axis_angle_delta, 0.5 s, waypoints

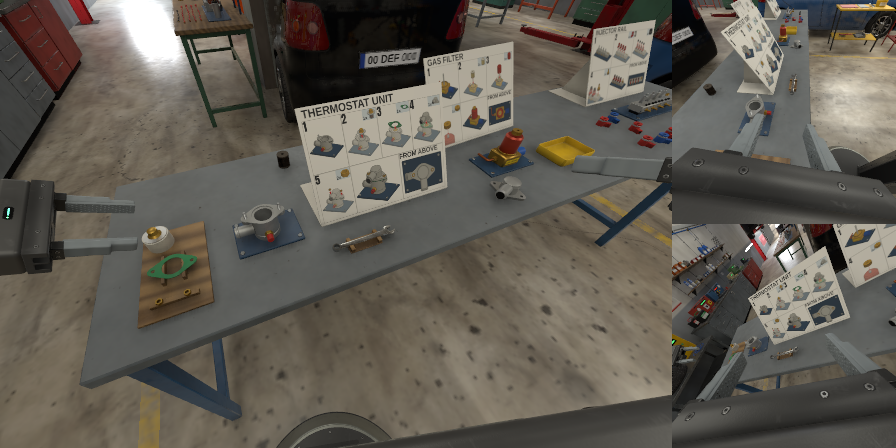R 390 -404 1211, 77 52 -38, 39 -85 -36, 110. L 424 262 1140, 35 -80 -49, -94 -28 -22, 56. Base. Head -7 48. Camera 128 -10 1432, 66 -8 -74, -12 -99 0

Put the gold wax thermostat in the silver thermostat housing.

right position: 0.0 0.0 0.0
left position: 11.8 7.7 -9.8; rotation: 0.28 0.51 0.82 34.5
head: -0.1 -0.2
